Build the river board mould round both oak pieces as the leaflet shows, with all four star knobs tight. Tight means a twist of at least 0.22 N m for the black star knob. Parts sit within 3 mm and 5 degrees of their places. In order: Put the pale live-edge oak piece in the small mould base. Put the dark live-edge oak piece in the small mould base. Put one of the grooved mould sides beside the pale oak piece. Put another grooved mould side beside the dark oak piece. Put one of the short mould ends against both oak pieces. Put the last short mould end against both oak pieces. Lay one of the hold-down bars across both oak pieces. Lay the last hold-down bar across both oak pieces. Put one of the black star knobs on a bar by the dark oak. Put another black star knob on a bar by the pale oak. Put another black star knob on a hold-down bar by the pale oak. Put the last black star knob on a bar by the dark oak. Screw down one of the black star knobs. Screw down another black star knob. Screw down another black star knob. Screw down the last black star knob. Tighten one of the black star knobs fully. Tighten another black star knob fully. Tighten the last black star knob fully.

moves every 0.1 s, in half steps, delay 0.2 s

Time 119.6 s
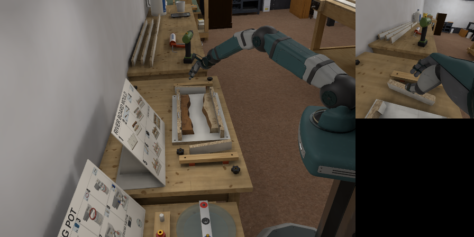C533 R507666611442581508514500599031t516524625i523569625m506570626e577586510

R500522500
hold
hold
hold
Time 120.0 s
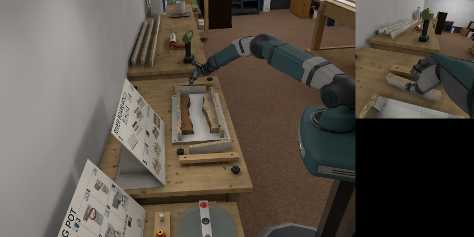C533 R507671611441581508514500599031t516524625i523569625m506570626e576590511

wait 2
R501500502
R502500503
hold
R502500499500500500500
hold
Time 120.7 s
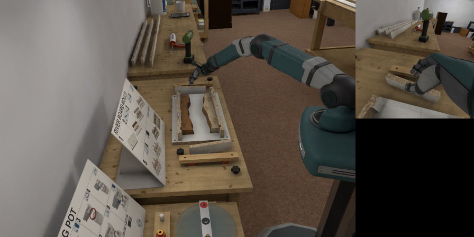C533 R507671612442581508514500599031t516524625i523569625m506570626e576590511

R500502500
R498516501
R498532501
R497540500
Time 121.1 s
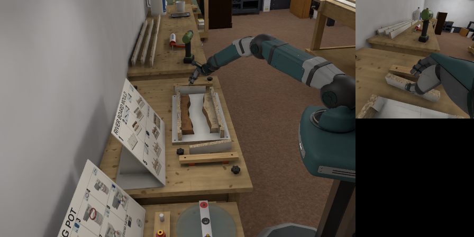C533 R507673612442581508514500599031t516524625i523569625m506570626e576591511

R497538500
R500532500
R500524500
R500514500
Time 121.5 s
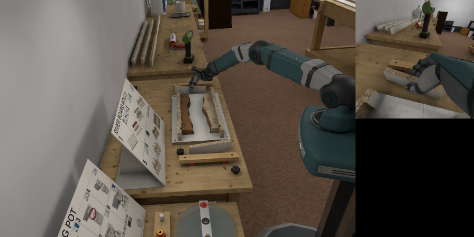C533 R507681612442581508514500599031t516524625i523569625m506570626e575598512

hold
hold
Rt500506500i500496500m500495500
hold
Ri500496500m500495500
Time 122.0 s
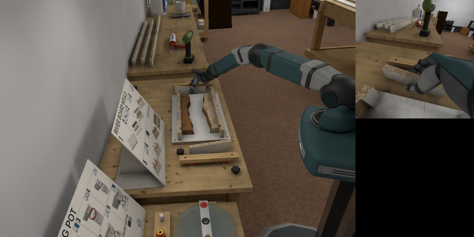C533 R507682612441581508514500599031t516524625i523569625m506570625e575599512

Rt499505500i500496500m500494500
Rt499504500i500496500m500495500
Rt500504500i500496500m500494500
Rt500500499i500495500m500500499
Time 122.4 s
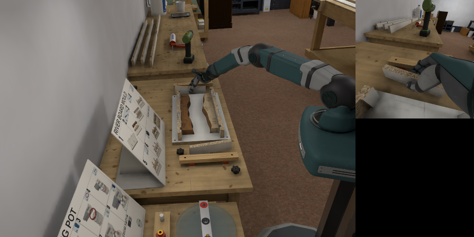C533 R507682612441581508514500599018t515531625i523564625m506563626e575599512

Ri500495500
Rt500506498i500499499m500496498
Rt501517496i499495498m499491498
Rt503526491i498491496m499487495
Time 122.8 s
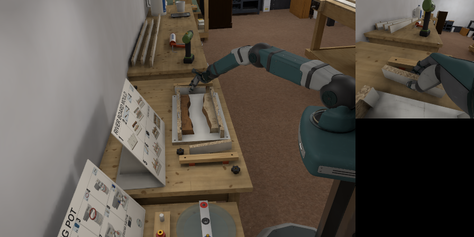C533 R507682612441581508514500599016t515530624i524560626m507562625e575599512

Rt503527490i498488496m499486494
hold
hold
R500480500
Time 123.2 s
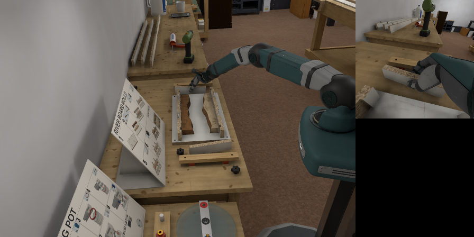C533 R507682612441581508514500599012t515533624i523561625m506560626e575599512

R500456500
R499432496
R499420488500498500500
R495416474
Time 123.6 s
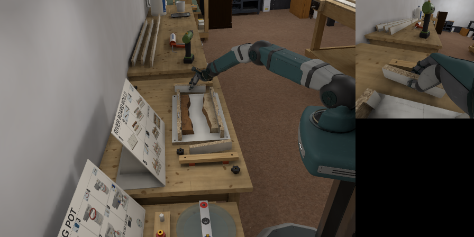C533 R507676612441581508514500599012t515533624i523561625m506560625e576592511

R494422458499496498500
R488440437499494498500
R485458419500492500500
R483474406500490500500
